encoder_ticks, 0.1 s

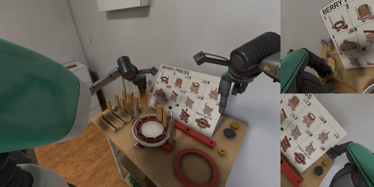R joints 133 64 -100 106 -97 76 -136, 559 -262 293, 0 0 -100, 100 -1 0, 96, tips 15 -12 123, 23 106 124, 6 106 125, -10 40 66, -21 39 60. L joints 84 25 -55 100 32 -103 62, 609 85 227, 11 3 -99, -97 -23 -12, 5, tips 14 -37 124, 24 -57 125, 6 -58 125, -10 -42 56, -22 -42 51. Torso joints 176. Base. Camera 119 -205 580, 71 44 -54, 47 -88 -10
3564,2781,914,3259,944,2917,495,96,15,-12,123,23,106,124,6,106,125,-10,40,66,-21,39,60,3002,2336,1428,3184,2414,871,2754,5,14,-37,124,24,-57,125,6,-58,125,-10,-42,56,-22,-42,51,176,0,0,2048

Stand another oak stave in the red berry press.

3564,2781,914,3260,944,2917,496,96,15,-12,123,23,106,124,6,106,125,-10,40,66,-21,39,60,2990,2265,1385,3151,2357,845,2830,0,22,-80,97,18,-32,112,5,-36,112,-10,-42,57,-21,-42,51,176,0,0,2048
